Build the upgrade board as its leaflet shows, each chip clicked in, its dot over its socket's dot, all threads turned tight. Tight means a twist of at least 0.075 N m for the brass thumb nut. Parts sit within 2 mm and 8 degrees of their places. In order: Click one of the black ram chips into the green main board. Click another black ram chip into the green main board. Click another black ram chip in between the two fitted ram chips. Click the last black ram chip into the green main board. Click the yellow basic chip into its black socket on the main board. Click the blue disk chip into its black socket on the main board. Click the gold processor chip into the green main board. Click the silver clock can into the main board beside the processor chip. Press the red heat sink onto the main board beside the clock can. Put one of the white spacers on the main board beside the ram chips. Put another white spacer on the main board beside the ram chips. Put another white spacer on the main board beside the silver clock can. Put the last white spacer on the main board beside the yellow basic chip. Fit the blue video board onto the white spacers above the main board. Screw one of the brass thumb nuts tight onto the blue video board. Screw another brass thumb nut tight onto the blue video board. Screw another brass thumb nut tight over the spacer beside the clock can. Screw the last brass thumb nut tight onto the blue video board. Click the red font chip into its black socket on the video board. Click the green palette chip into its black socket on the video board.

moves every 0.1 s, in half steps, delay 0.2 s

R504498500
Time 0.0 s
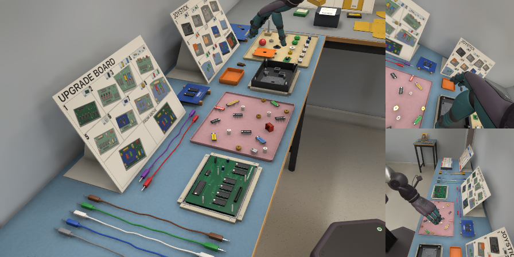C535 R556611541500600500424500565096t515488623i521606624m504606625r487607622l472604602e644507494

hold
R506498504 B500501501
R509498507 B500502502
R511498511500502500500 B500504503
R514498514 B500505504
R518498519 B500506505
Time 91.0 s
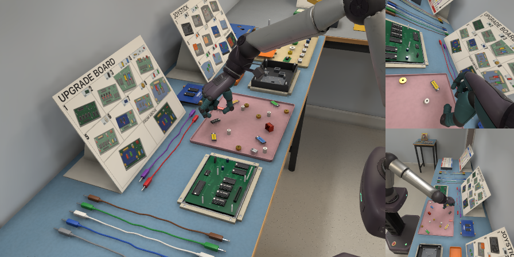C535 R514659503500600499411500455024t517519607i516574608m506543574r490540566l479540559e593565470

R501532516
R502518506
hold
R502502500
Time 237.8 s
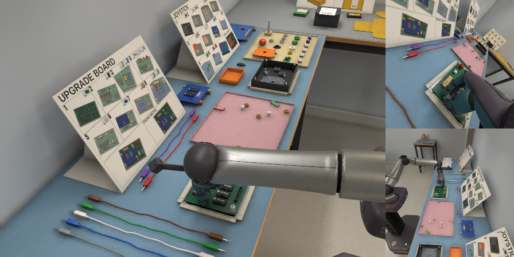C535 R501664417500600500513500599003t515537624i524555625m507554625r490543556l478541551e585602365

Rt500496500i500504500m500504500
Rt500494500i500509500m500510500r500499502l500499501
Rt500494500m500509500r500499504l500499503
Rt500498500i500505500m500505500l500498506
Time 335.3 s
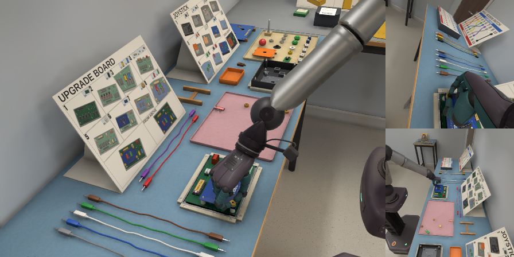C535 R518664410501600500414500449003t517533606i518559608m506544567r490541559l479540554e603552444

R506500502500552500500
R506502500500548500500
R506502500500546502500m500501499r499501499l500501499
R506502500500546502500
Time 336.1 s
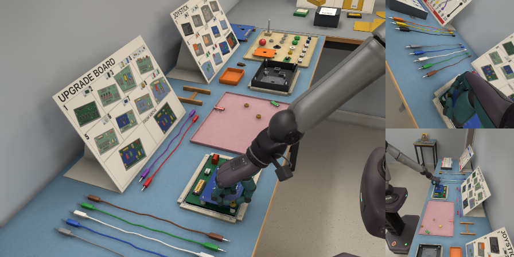C535 R518664411501600500400501503003t518533606i518559608m506545563r490542556l478542551e610551416

R506502500502576500500
R506500500502588502500
R506500500502606502500
R506498498502624502500
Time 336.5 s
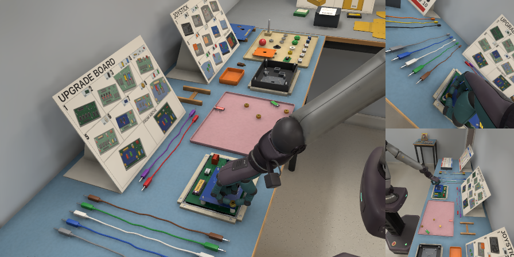C535 R519664411502600499406502533003t518533606i518559608m506545563r490542556l478542551e613555399

R506498498502640502500
R506498496502646502500t500504498i502493497r500501499
R504500496502634502500t500502499i501497499
R504500496502610502500t500499500i500501500r500499500
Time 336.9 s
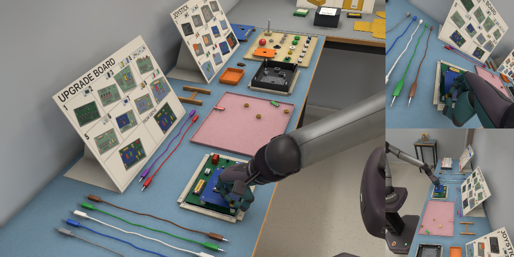C535 R519664410501600499448501585003t518533606i518559608m506545563r490542556l478542551e611569377

R502500498502556502500t500497500i499503499r500499501
R502500500500496500500t500495500i499505499
R502498502500434500500
R502496504498390500500i499504500m500500501r500500501l500500501
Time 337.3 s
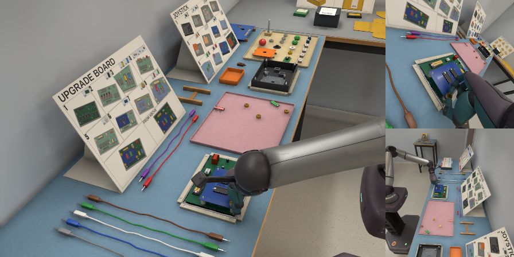C535 R519664410500600500496500600007t518531606i518562608m506545563r490542557l478542551e604578371

R500496504500366500500m500499505r500498503l500498504
R500498502500356502500i500501500m500500506r500499506l500499503
R500500500500366502500m500500506r500499504l500499504
R500500500498380502500m500500506r500500503
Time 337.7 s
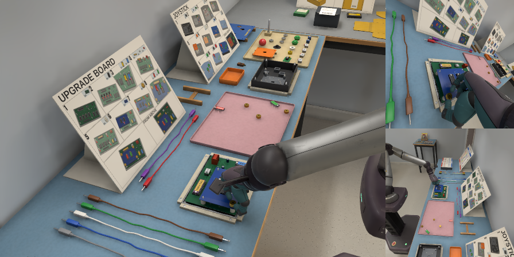C535 R519664411501600500445501583011t518528606i517565608m506544566r490540559l478541553e613564382

R500498500498396502500m500499505r500500502l501498504
R500496500498412502500r500500502
R500494500498430502500r500500502l501499503e483468613
R500494500500444502500r500500502
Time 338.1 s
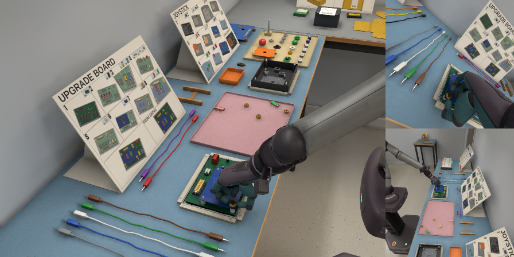C535 R519665411502600500405502531011t518528606i518565608m506543573r490540563l478540557e611553405

R500496500500454502500r500500502
R500496500500456502500
R500496502498458502500
R502496502498456502500e482498591
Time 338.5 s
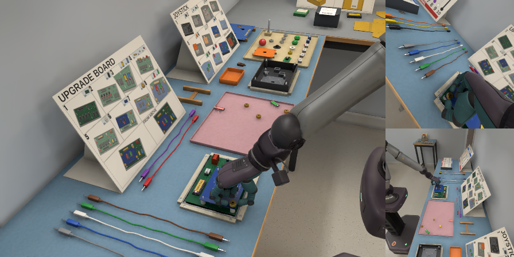C535 R519664410501600501400501497011t518528606i518565608m506543574r490540566l479539559e609550419

R502496502498454500500
R500496500500452500500
R500496500500450500500e477510588
R500496500498448500500e479514579
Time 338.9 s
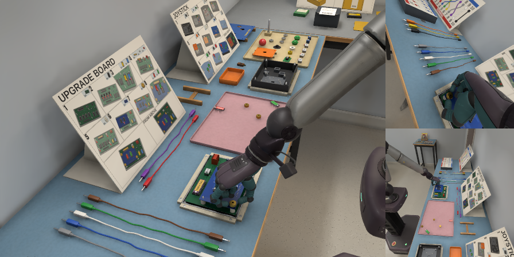C535 R519664411501600501404501472011t518528606i518565608m506543574r490540566l479539559e606550434

R500498500498448502500
R500498498498442502500t500505500i501495500
R500498498498416500500
R500496498498388500500
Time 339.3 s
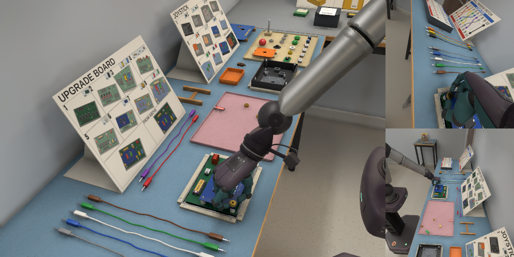C535 R518664410501600501414501449011t518528606i518565608m506543574r490540566l479539559e602553446

R500496500498366500500t500500501i500495500
R500496500498358502500t500497500i500495500
R502498502498372500500i500495500
R502500502498396500500t499501499i500499499
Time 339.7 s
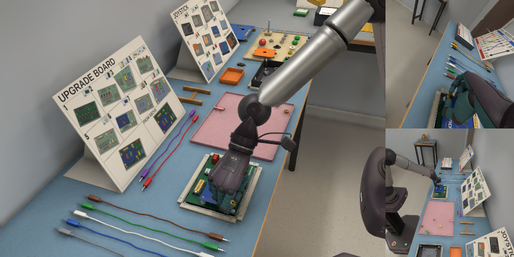C535 R518664409500600500467500405005t518531607i518559608m506543574r490540566l479539559e592562463

R504502504500434500500t500505498i501497497m500500499r500500499l500500499
R502502504500466500500t500508497i501495496m500500497r500500497l500500497
Ri501493496l501500497
Rt500506498m500500497r500500497
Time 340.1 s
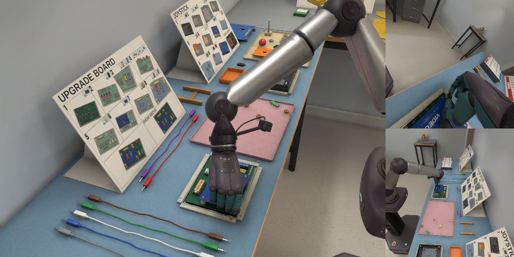C535 R518664409500600500513500401003t518533605i518559608m506543573r490540565l479539558e583571467

Rm500500497r500500497l501501498
R504500502m500500497l501501498
R504500502500514500500m500500497r500500497l500500498
R504500502500538500500m500500497r500501497l500500498e527474488
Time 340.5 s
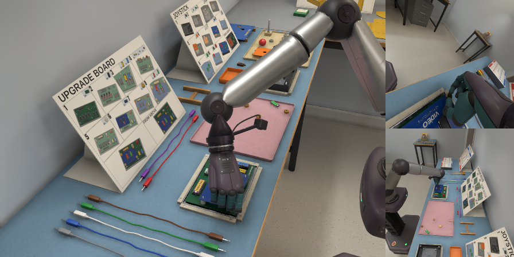C535 R518664409500600500515500401003t518534606i518559608m506543569r490540561l479540555e582571467

R502500502500572500500
R502500504500606500500m500500497r500501498l500501498
R504500504500632500500
R504502504502644500500i502492496m500501498r500501498l500501498
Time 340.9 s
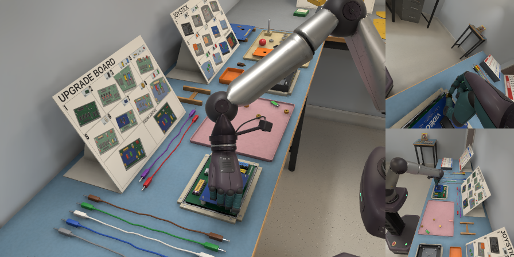C535 R518664410500600500492500400003t517533606i518559608m506543566r490541558l479540553e589565465

R506502504502634500500
R506502504500606502500
R506502504500580502500i501492496m500501499r499501499l500501500
R506502502500562502500
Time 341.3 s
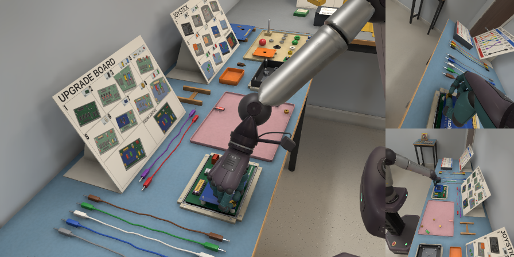C535 R518664410501600501422501437003t517534606i519559608m506544564r490542556l478541551e601554450

R506502502500556500500
R506502502500554500500e521486419
R506502502500550500500
R506502502500548500500
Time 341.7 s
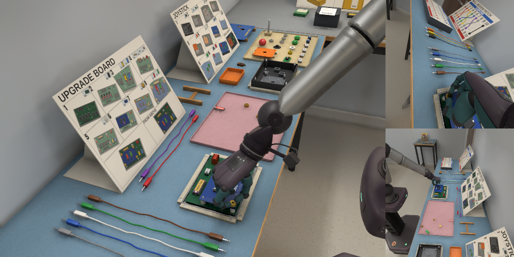C535 R518664410501600500407501462004t517534606i518559608m506545563r490542556l478542551e605551437

R506502502500546500500
R506502502500546500500
R506502502500544502500e518506409
R506502502500544502500
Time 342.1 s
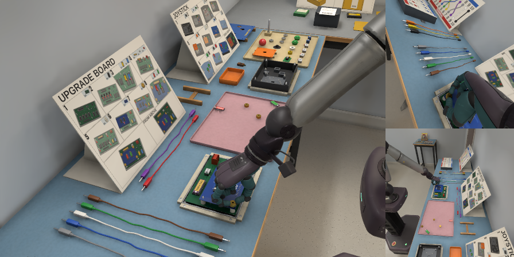C535 R518664410501600500400501491004t517534606i518559608m506545563r490542556l478542551e608550423

R506502502502546500500e519514413
R506502500502560500500e520524397
R506502502502576500500
R506500500502588502500
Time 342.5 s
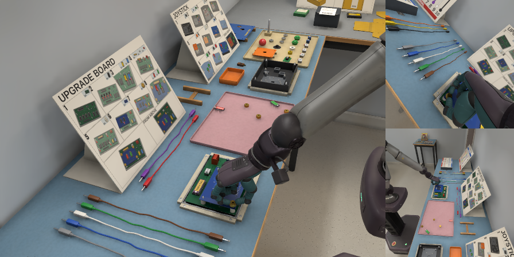C535 R519664411501600500401501513003t518534606i518559608m506545563r490542556l478542551e611552409

R506500500502606502500
R506500500502624502500
R506500500502640502500
R506500498502646502500t500504499i501493497r500501500
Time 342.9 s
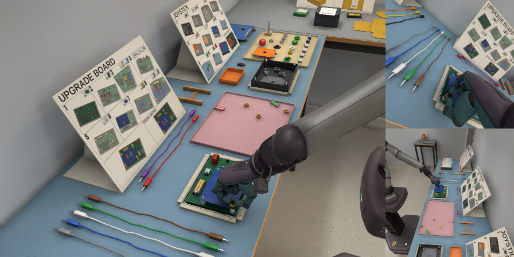C535 R519664410501600500419501559003t518534606i518559608m506545563r490542556l478542551e613560388

R504500498500634500500t500502499i500497498
R504500498500610500500t500499500i500501500r500499500
R504502498500556500500t500497500i500503500r500499500
R502502500500496500500t500495500i500505500
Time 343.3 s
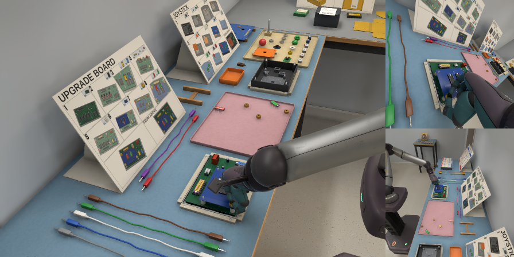C535 R519664410500600500489500599004t518533606i518559608m506545563r490543556l478542551e606575372

R502500502500434500500
R502498504500390500500t500498500i499504500m500499502r500500501l500499501
R502498504500366500500m500499505r500498503
R500500502500356500500m500498507r500499506l500499503
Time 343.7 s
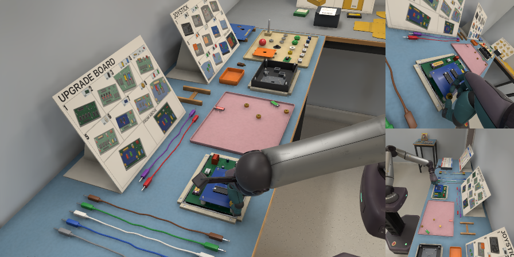C535 R519664410500600500479500598011t518529606i518564608m506545563r490542556l478542551e609572375

R500500500500366500500m500499507l501498506
R500500498498380500500m500500506r500500503
R500498498498396502500m500501504r500500502l500500503
R500496500498412502500r500500502l500500502e482454631
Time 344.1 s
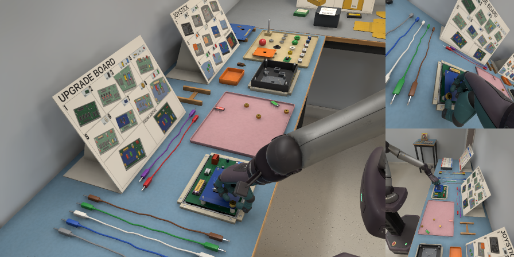C535 R519664411501600500418501557011t518529606i517566608m506543570r490541562l478540556e613557394

R500494500498430504500m500500502r500500502
R500494500498446502500r500500502l501499502
R500496502500454502500r500500502
R500496502500456502500e483492585
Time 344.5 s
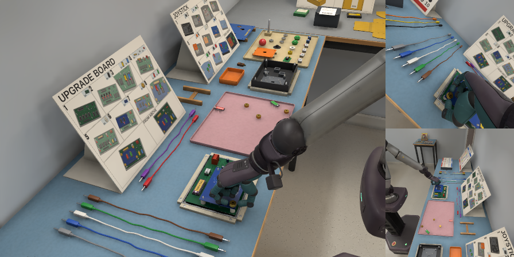C535 R519664410501600500400501509011t518529606i517566608m506543574r490540564l478539559e610551413

R500496502500456502500
R502496500498456500500
R500496500498454500500e481502589
R500496500498452500500
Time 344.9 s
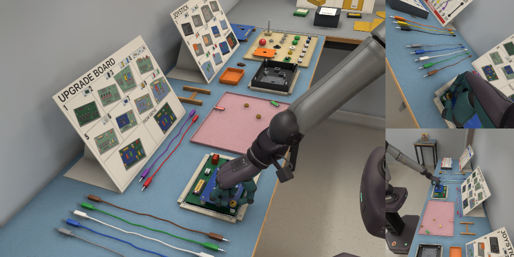C535 R519664410501600501401501485011t518529606i517566608m506543574r490540566l479539560e607550427

R500496500500450500500
R500498500500448502500e479514581
R502496500498448502500
R500498500498442502500t500505501i501494500
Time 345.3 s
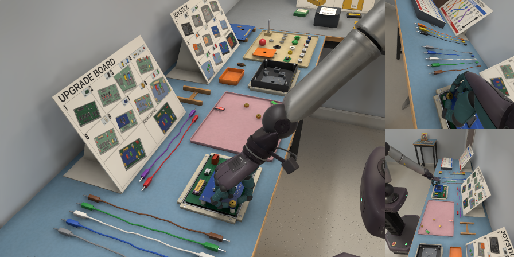C535 R518664410501600501407501462011t518529606i517566608m506543574r490540566l479539560e604551440

R500498500498418500500
R500498498498388500500
R500496500498366500500t500498500i501494500e424572603
R500496500498358500500t500497499i501494499
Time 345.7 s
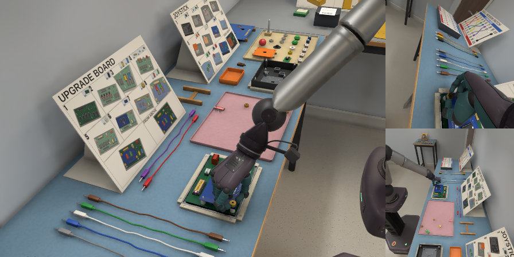C535 R518664410501600501434501425005t518532607i518560608m506543574r490540566l479539560e598557455

R500498500498372500500i500497499
R504500502498400500500t500502499i500498498m500500499
R504500504500458500500t500506498i500496497m500500497r500500497l500500498
R504500504500518500500t500507498i501495497l501500497
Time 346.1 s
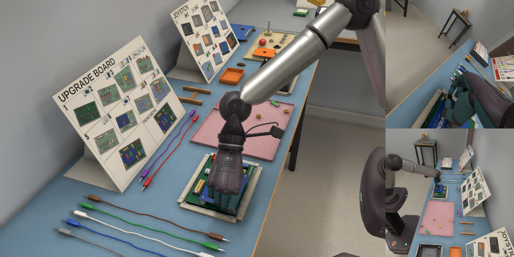C535 R518664409500600500499500400006t518530606i518558608m507543574r490540566l479539560e585568466

R502500504502576500500t500503498m500500497r500500497
R504500504500616500500t500504499i501494497m500500497r500500497l501501497
R504500506500638500500i501493496m500500497r500500497
R506502506500642500500t501505498i502492496m500500497l500500498
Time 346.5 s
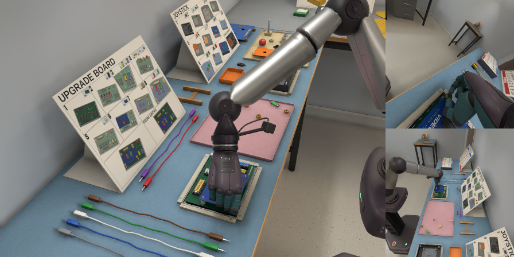C535 R518664410500600500475500403004t517532606i518558608m507543571r490540562l479539557e590564464

R506502506500620500500t501506497m500500497r500501497l500500498
R506502504500592502500m500500497l500500498
R506502504500570502500m500500497r500501497l500501498
R506502502500560500500m500500497l500501498
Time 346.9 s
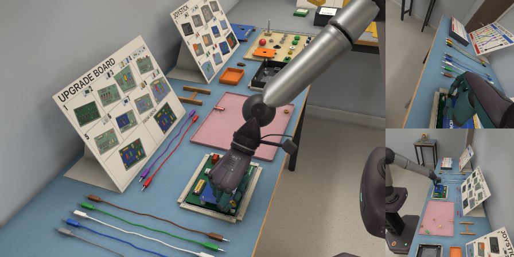C535 R518664410501600500419501441003t517533606i519559608m507544567r490541559l479540554e601554449

R506502502500556500500
R506502502500552500500m500501498r500501499e521486413
R506502502500550500500l500501499
R506502500500546500500
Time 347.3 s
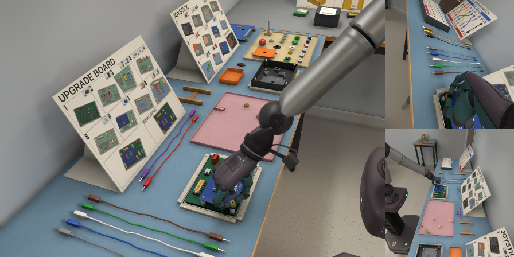C535 R518664411501600500405501469003t518533606i519559608m507544564r490541557l478541552e605551435

R506502500500546500500m500501499r499501499e520500409
R506502500502544500500
R506502500502544500500e521508411
R506502500502544502500
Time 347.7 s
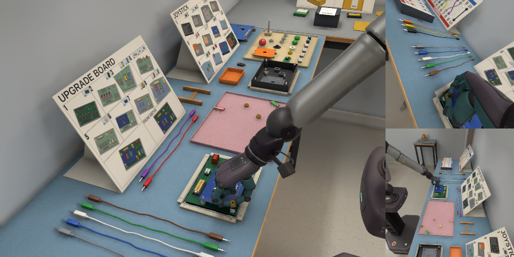C535 R518664411501600499400501494004t518533606i519559608m507545563r490543556l478542551e608550421

R506502500500554502500e520518405
R506502500500568500500
R506502500502582500500
R506500500502596500500e518554363
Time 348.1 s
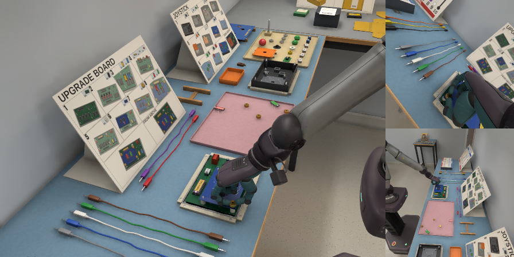C535 R519664411501600500402501518004t518533606i519559608m507545562r489543556l478542551e611552407

R506500500502616502500
R506500498502632502500
R506500498502644502500
R506500496502640502500t500503499i500495498
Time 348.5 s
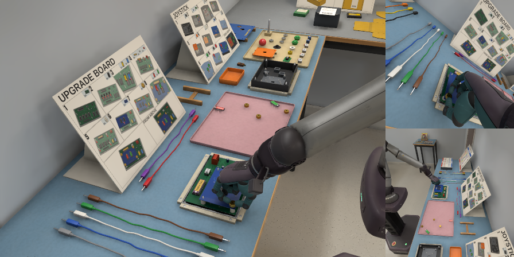C535 R519664411501600499425501566004t518533606i519559608m507545562r489543556l478542551e613562385

R504500496502624500500t500501500i500499500
R504500496502586500500t500498500i500502500
R502500498500526500500t500496500i500504499
R502500502500464500500t500494501i500505499
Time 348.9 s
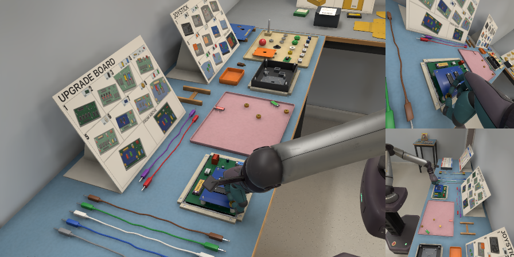C535 R519664410500600500489500599004t518533606i519559609m507545562r489543556l478542551e604576372

R502500504498410500500t500496500
R502498504500376500500t500499500i499503500m500499504r500500503l501498502
R500498502500360500500m500498507r500499504l501497503
R500498500500360502500m500499508r500498507l501498505
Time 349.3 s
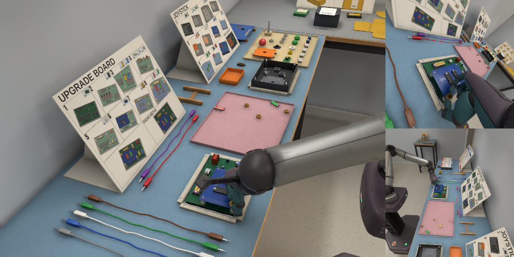C535 R519664411501600500462501593012t518528606i519564608m507545563r489543556l478541551e610570377

R500500500498372502500i499500500m500499507
R500500500498388502500m500500505r500501504
R500498500498402502500r500500502l500500502
R500496500500422502500r500500502e481464619
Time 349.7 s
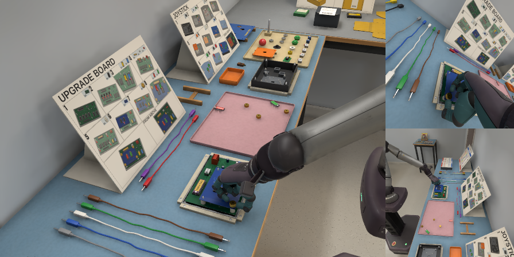C535 R519664411501600500410501544011t518528606i518565608m507543572r490541563l479539556e613556397

R500494500500438502500m500500501l500500502
R500494500500450502500
R500496500498456502500r500499501l501500502e483488587
R500496502498458502500
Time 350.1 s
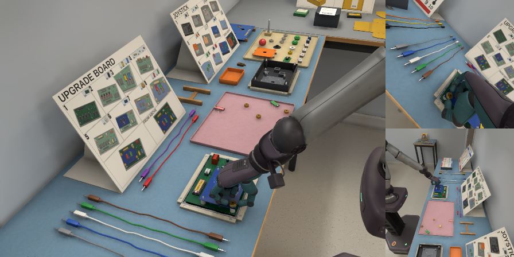C535 R519664410501600501400501505011t518528606i517565608m507543574r490541565l478539558e610551415

R500496502498458502500
R502498502500456500500e481500587
R500496502500452500500
R500498500498450500500e479510587
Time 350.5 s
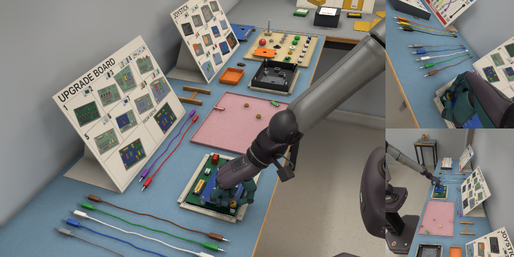C535 R519664410501600500401501485011t518528606i517565608m507543574r490540566l479539560e607550429

R500496500498448500500
R500496500498448502500
R502496498498446502500
R500496500498430500500t500505500i501495500e469528588
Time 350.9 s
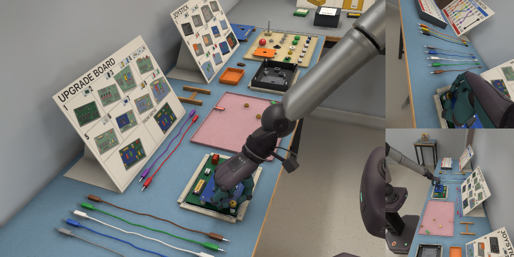C535 R519664410501600501409501459011t518528606i517565608m507543574r490540566l479539560e604552442

R500498498498402500500
R500496498498376500500i501495500
R500498498498360502500t499501500i500495500
R500498500498364502500t499497500i500495500
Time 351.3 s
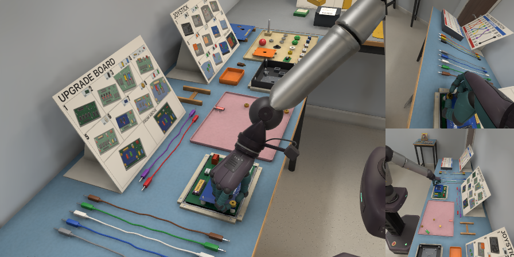C535 R518664410501600501441501419005t518532607i518561608m507543574r490540566l479539560e597558458

R502500502498382500500i500495500
R502500502500414500500t500501499i500499499
R504500504500450498500t501505498i501496497m500500498r500500498l500500498
Rt501508497i501494496m500500497r500500497l501500497
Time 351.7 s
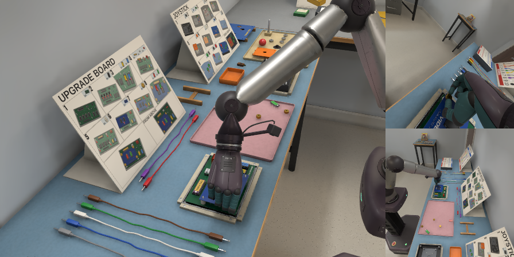C535 R518664409500600500500500400006t517529607i518558609m507543574r490540566l479539560e584570467

Rm500500497
Rt501506498i502492496m500500497r500500497l501501497
Rm500500497r500500497
R504502502500504500500m500500497l500500498
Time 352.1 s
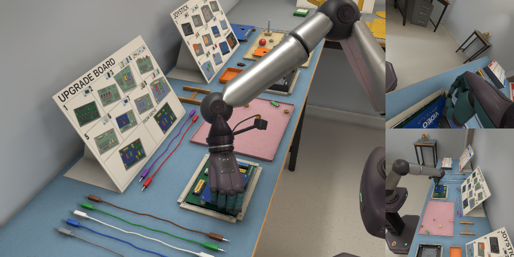C535 R518664409500600500515500401003t518533606i518559609m507543571r490540563l479539557e582572468

R504502502500526500500t500506497i501491495m500500497r500500497l500500498
R504502502502554500500m500500497l500500498
R504502504502592500500
R504502504502620500500m500500497r500501498l500501498
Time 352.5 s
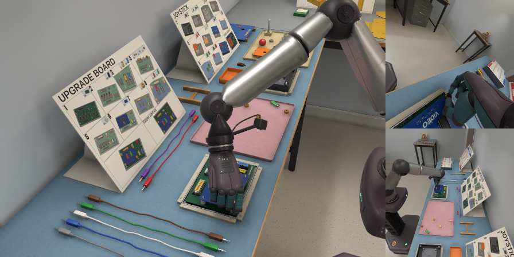C535 R518664410500600500505500400003t518533606i518559609m507543567r490540559l479540554e584570467

R504502504500640500500
R506502506500644500500
R506502506500622502500m500501498r500501498l500501499
R506502504500594502500
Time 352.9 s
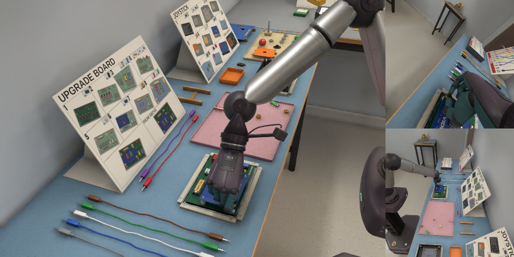C535 R518664410501600500440501420003t518533606i518559609m507543564r490541558l478541552e597558458

R506502504500570502500
R506502502500558500500m500501500r500502499
R506502502502554500500
R506502502502554500500e522486408
